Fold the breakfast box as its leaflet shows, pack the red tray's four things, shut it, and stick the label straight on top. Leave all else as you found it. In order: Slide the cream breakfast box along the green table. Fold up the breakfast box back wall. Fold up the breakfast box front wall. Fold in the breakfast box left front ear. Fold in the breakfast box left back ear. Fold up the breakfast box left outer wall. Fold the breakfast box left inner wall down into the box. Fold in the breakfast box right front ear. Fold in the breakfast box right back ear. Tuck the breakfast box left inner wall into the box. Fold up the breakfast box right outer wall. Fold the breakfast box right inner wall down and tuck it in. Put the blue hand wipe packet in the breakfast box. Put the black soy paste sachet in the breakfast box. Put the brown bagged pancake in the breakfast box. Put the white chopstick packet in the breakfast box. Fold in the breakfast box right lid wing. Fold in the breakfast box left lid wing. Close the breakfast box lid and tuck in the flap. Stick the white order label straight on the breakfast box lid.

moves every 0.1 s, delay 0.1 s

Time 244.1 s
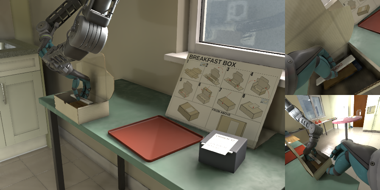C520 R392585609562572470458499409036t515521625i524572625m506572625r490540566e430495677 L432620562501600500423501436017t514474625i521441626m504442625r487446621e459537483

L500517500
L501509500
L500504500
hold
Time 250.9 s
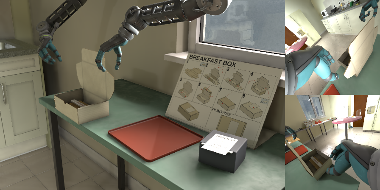C520 R392585609562572470458499409036t515521625i524572625m506572625r490540566e430495677 L468577540496600508597501526041t515481625i521425626m504426625r487425621e556506480

hold
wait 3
L501501499
hold
hold
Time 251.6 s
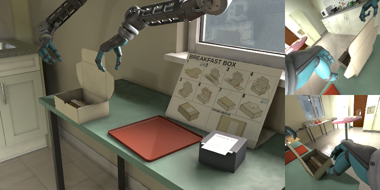C520 R392585609562572470458499409036t515521625i524572625m506572625r490540566e430495677 L468578540497600508597501526041t515481625i521425626m504426625r487425621e556506479

hold
R500499500 L500499500
R500495500e500495500 L500494500e500495501
R500487500e500487500 L500487500e500487501
R500480500e500480500 L500481501e500481501
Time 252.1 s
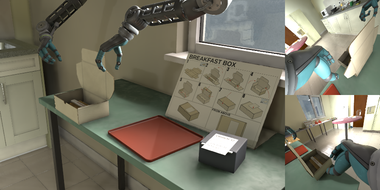C520 R392585609562572470458499409036t515521625i524572625m506572625r490540566e430494677 L469577540497600508597501525041t515481625i521425626m504426625r487425621e556505479

R500479500e500479500 L500479500e500480501
R500483500e499482499 L500483500e499482501
R500491500e499490499 L500490500e499489501
Le499497501
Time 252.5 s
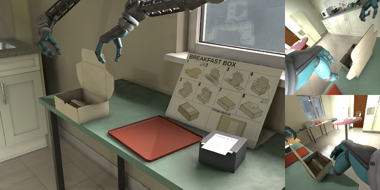C520 R392576609562572470458499409036t515521625i524572625m506572625r490540566e430486677 L469568540497600508597501525041t515481625i521425626m504426625r487425621e556497479

hold
R500499500
hold
hold
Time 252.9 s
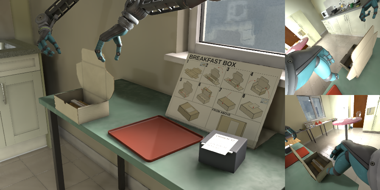C520 R392576609562572470458499409036t515521625i524572625m506572625r490540566e430485677 L468568540497600508597501525041t515481625i521425626m504426625r487425621e556496480

Lt500501500i500498500m500499500
Lt500509501i501489502m500493501r501508497
Lt500520500i501481501m501482501r501523484
Lt500525499i502475498m502474500r502534460
Lt500522498i502483498m502476499r502524454
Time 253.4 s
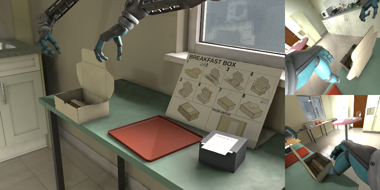C520 R392575609562572470458499409036t515521625i524572625m506572625r490540566e430485677 L469568540497600508597501525068t515494626i522410627m504413627r488443611e556496480

Li501490498r502510465
Li501495499
Lt500502499i500498499r500500494
Lt500496501i500501500m500502500
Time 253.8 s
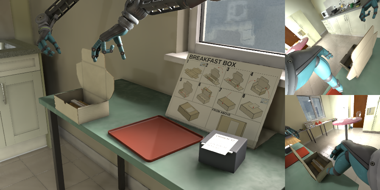C520 R392575609562572470458499409036t515521625i524572625m506572625r490540566e430485677 L469568540497600508597501525096t515511623i524397625m506394626r490460568e556496479

R502500500 L500501501t500484501i500511500m500511499
R505501501e509503498 L501503502500499500500t500484501m500511500e496505498
R509503502e517507495 L502505503t500487500i500507499m500512500e494507496
R513504501500501500500e522509493 L502507503t500489500i500509499m500512500e494507497
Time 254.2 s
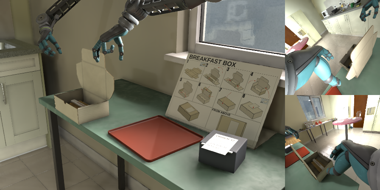C520 R393576609562572470458499409036t515521625i524572625m506572625r490540566e431485677 L469568541497600508596501526076t515497624i523408626m506404625r490460566e556497479

R514504501e524509492 L502508505t500486500i500512500m500512500e496506501
R515504503500501499500e524509490 L502508505500500499500t500486500i500512500m500512500e497505503
R514504503e524509489 L503508505500499499500i500512500m500512500
R515505502500501500500e524509488 L503508505t500498500i500505500m500510500
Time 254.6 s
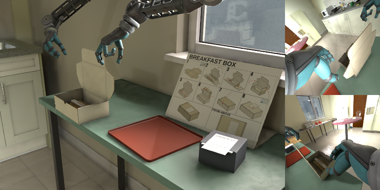C520 R400578610562572470457499410036t515521625i524572625m506572625r490540566e441489673 L470572542497600508596501527047t515482624i523420625m506419625r490460566e554500479

R515505502e523508488 L503509505t500499500i500505500m500505500
R514504502e519505491 L502508505t500498500r500500499
R514504501e515502493 L501508505t500501500i500501500m500501500
R513504500501501499500e514502493 L500508506500499500500t500496499i500502499m500503499
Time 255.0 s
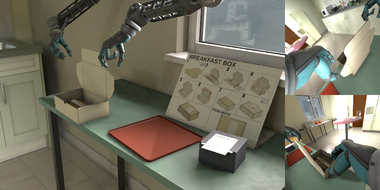C520 R406580611562572469456499410036t515521625i524572625m506572625r490540566e451493669 L471576545497600508596500527038t515479624i523427625m506426625r490460566e554501481

R513505497e515505490 L499508506t500499500i500501500m500501500
R511506493500500500500e513506490 L496508506
R510507491 L495509506
R510507492 L496510506t500501500
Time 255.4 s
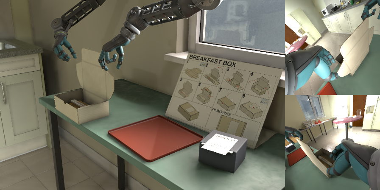C520 R411582609562572469456500410036t515521625i524572625m506572625r490540566e457494665 L470579547497600507596500528035t515478624i523428625m506428625r490460566e553503484

R511509493 L497513505
R512512493 L498516503
R512513493 L499518502
R512513493 L500519502
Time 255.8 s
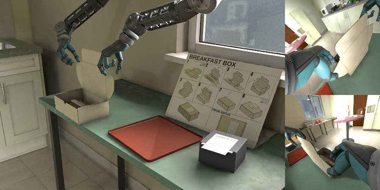C520 R416587606562572469456500410036t515521625i524572625m506572625r490540566e459496663 L469585549497600507596500528036t515479624i523428625m506428625r490460566e551506487

R510512495 L500516501
R508509496 L499512501
R505505498 L499507501
hold
